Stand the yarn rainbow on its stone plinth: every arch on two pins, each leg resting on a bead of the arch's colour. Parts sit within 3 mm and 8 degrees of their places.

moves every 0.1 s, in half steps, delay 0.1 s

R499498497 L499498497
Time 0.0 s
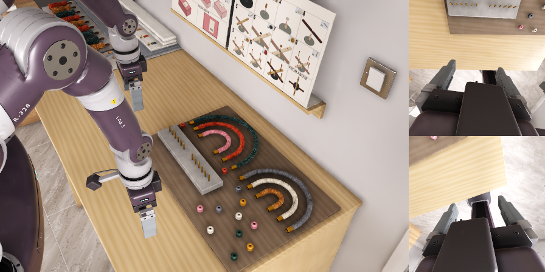C542 R469683379500600499539499408094e450562358 L452663467499600500538500407094e418554436

B502504501
B507513504
B513526508
B519537511
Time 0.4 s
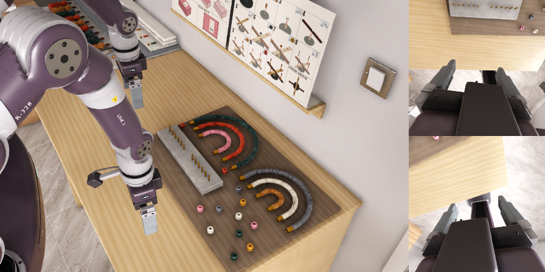C542 R469682385500600500540500408094e451562365 L452662472499600500539501408094e417554443

B524546513
B526552515
R499500502 B527554516
B526551516
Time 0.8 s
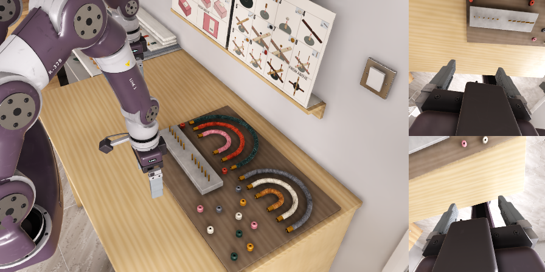C542 R469683415500600499544499410094e452562392 L448663502499600499543500410094e415554468

B522544514
B518536511
B513525507
B506513503
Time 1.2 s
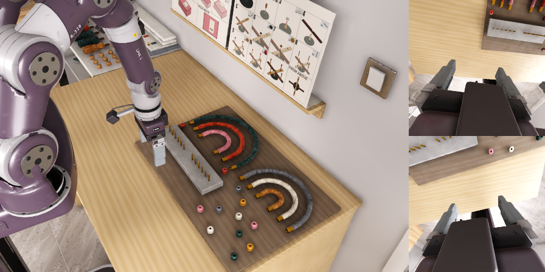C542 R468683436500600499547499412094e452562412 L444663522500600499546499411094e412553487

hold
B500500500
B501501501
B502502501
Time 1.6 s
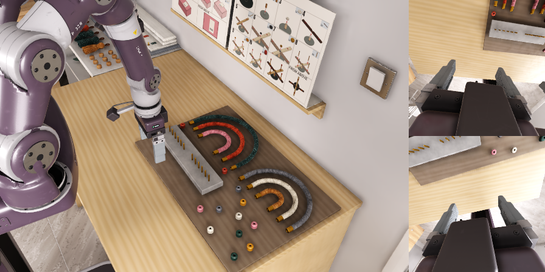C542 R468683435500600500547500412094e452562414 L444662521500600500546500411094e412554488

B502503501
B502505501
B503506502
B503506502
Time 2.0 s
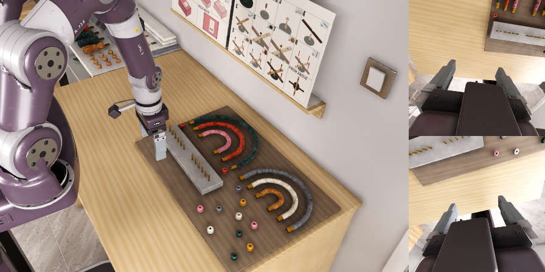C542 R468683439500600499547499412094e452562416 L444663525499600499546500411094e412554491

B503506502
B503507502
B504507502
B505508502
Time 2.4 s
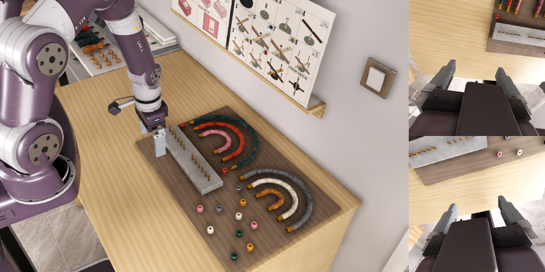C542 R468683443500600499548499412094e452562420 L443663528500600499547500412094e411554494

B505508502
B504509503
B504509503
B505509503
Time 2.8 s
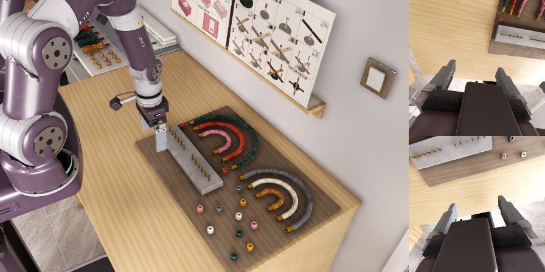C542 R468683448500600499548499413094e452562425 L442663533500600499548500412094e411554499

B505509503
B505510503
B505510503
B505510503
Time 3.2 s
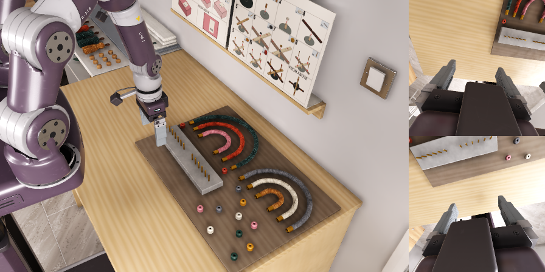C542 R467683453500600499549499413094e452562430 L441663539500600499549500413094e410554504

B505509502
B505509502
B505509503
B504508503
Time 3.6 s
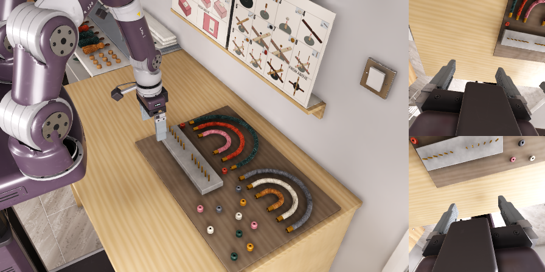C542 R467683458500600499550499413094e451562435 L440663543500600499549500413094e409554508

B504508502
B504508502
B504507502
B503506502
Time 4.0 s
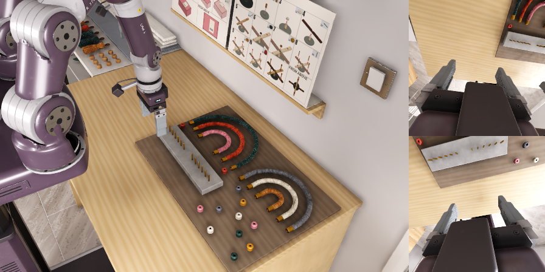C542 R466683463500600499550499414094e451562439 L439663548500600499550500413094e408554512

B503506502
B503505502
B502505501
B502504501
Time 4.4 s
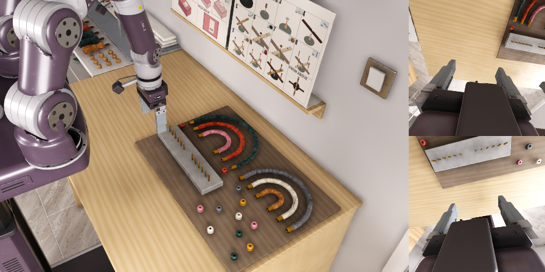C542 R466683466500600499551499414094e451562442 L438663551500600499550500414094e408554515

B502503501
hold
B500501500
hold
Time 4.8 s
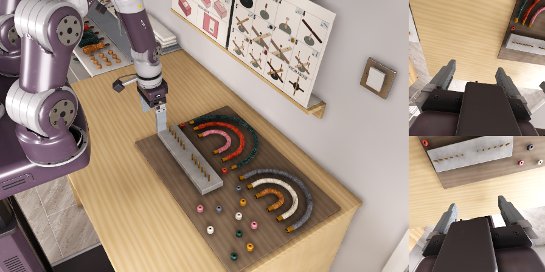C542 R466683467500600499551499414094e451562443 L438663552500600499550500414094e408554516

hold
hold
hold
hold
hold
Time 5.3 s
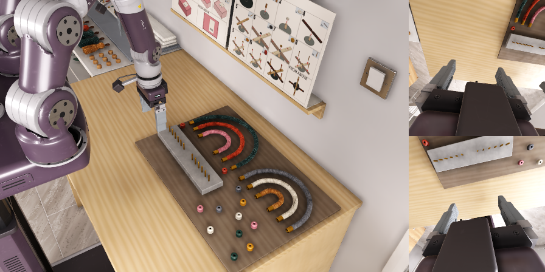C542 R466683467500600499551499414094e451562443 L438663552500600499550500414094e408554516

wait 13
R499500497 L499500497
R499508497e500510500 L499508497e502510501
R499522497e500524500 L499522497e500524500
R499536497e502538501 L499536497e500538500
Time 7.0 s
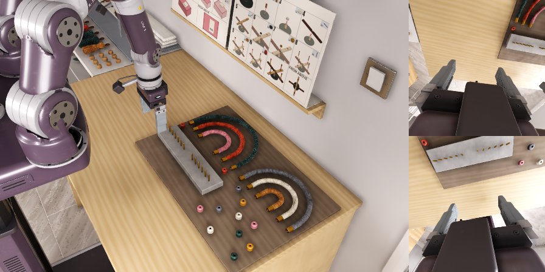C542 R466685467500600499551499414094e451564443 L438666552500600499550500414094e408556516

R499548497e502548504 L499546497e502546504
R498550499e504550505 L499548497e504546505
R498544499e502544504 L499544497e502544501
R499540497e500542500 L499540497e500542500
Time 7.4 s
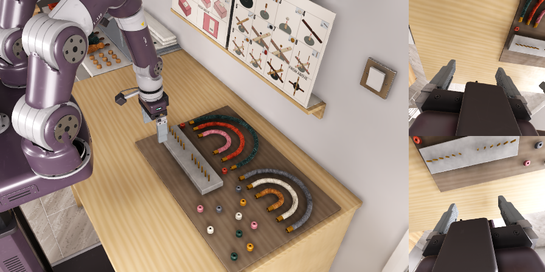C542 R466696467500600499551499414094e451574444 L438676552500600499550500414094e408566517

R499540497e501544498 L498540496e500542500
R499538497e500542500 L498538496e500542500
R499538497e500540500 L498538499e500542500
R499538497e500540500 L498536499e500542500
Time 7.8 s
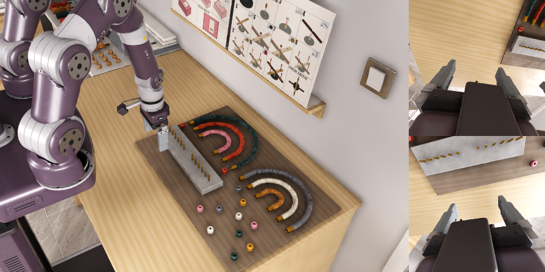C542 R466705467500600499551499414094e451584444 L438685552500600499550500414094e408575517

R499528497e497534493 L499526497e496536495
R499512497e497518493 L499512497e496520495
hold
hold
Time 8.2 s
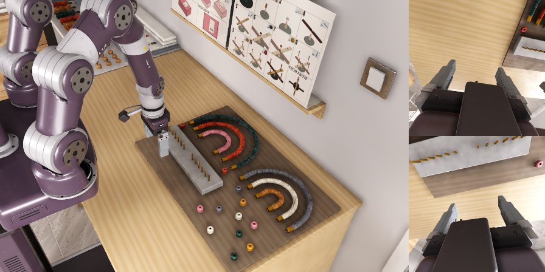C542 R466709467500600499551499414094e451588443 L438689552500600500550500414094e407580516

hold
hold
R505502492500494500460 L501500498504502498460
R513504482500488500460 L504500500509504494460
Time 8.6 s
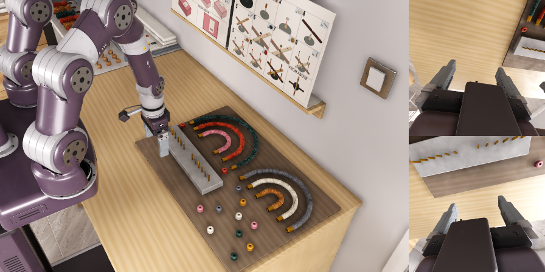C542 R466709466500600499553499415092e451588443 L438689552500600500550500413079e407580516

R524508470500480500460 L508500503515508488460
R533510462500472500470 L511502505519510484482
R540510454501466498500 L516504505523512482500
R545512450501464498500 L519506507524514480500
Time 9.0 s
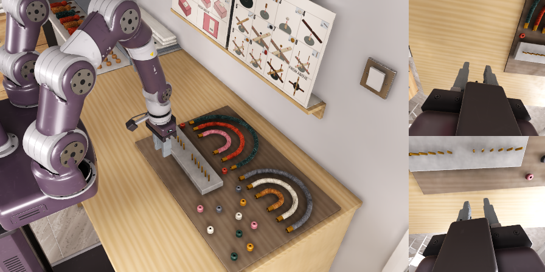C542 R473711459500600500568500427031e457589440 L440690553511598514544507411036e406578513

R551514445500464500500 L521506508526514481500
R556516441498464499500 L522506509526514481500
R559516436499464497500 L526508507526514481500
R564516431499464497500 L526508507526514481500
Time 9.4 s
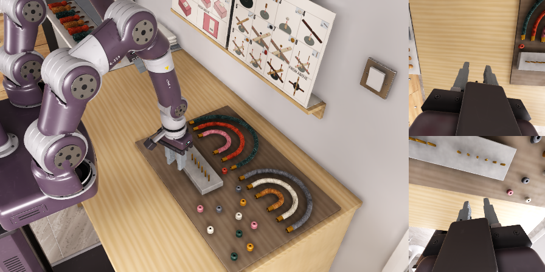C542 R485715447499600500585500448031e467592433 L446692556527591530536519409036e406579512

R566518428498464499500 L526508507528512482500
R568518429498464499500 L526506507528512482500
R569520427499464497500 L522504507525512483500
R568518425499464497500 L518504504524512484500
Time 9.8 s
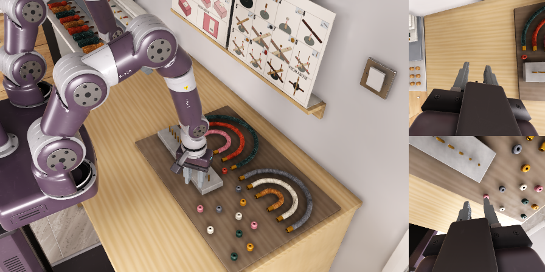C542 R500719432499600500596501473031e478596422 L452694558542580544531533411036e410583514

R568518425499464497500 L513502501519508488500
R569518427499464497500 L507500500513504491500
R566518428498464499500
R564516431498464499500 L500498500
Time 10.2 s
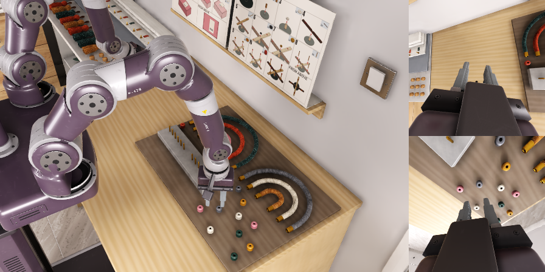C542 R514723416499600501600501500031e487602411 L454695558549572549529540413036e412587515

R561516437499464497500
R557514439499464497500
R551514445498464499500
R548512450498464499500
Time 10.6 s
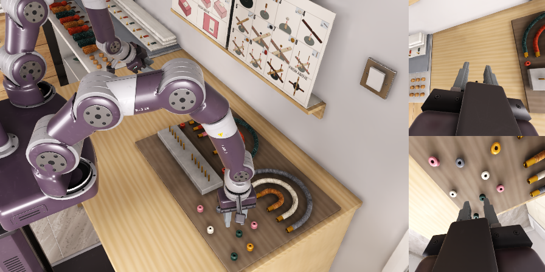C542 R527727403499600501596501527031e493609401 L454695558549572549529540413036e412587515

R543510454499464497500
R539508461499468497500
R528506470499476497500
R517504480498484499500
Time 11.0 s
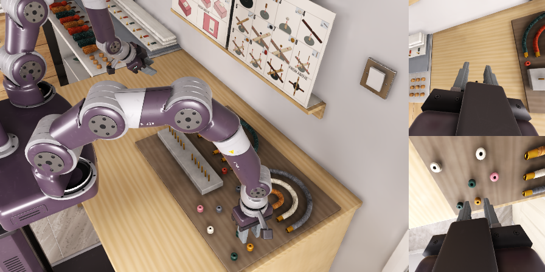C542 R535729395499600501587500549031e496615396 L454695558549572549529540413036e412587515

R508500491498492499500
R502498497
hold
hold
hold
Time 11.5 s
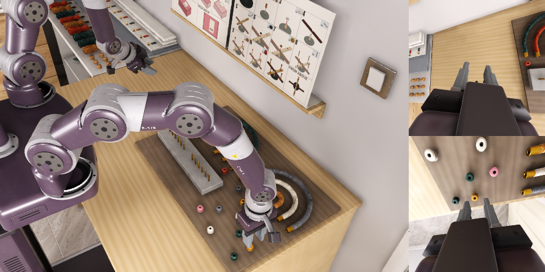C542 R537730394500600500586500552031e496616395 L454695558549572549529540413036e412587515

hold
R497498501 L497498501
R494496501 L494498501
hold
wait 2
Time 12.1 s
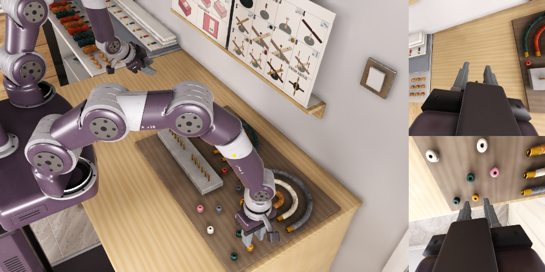C542 R536729394500600500586500552031e496615395 L453695558549572549529540413036e411586515

R498508499
R496520500
R491532499
R492540497
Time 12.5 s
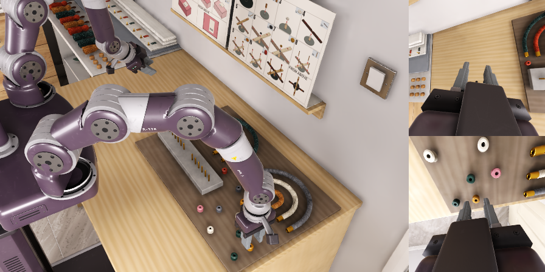C542 R535734394500600500586500552031e497619395 L454695558549572549529540413036e411586515

R494536499
R498524499
R497510501
R497502501
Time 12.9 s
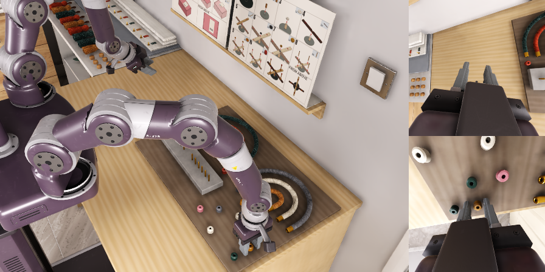C542 R535740393500600500586500552031e498623395 L454695558549572549529540413036e411586515

hold
R500498500500500500482
hold
hold
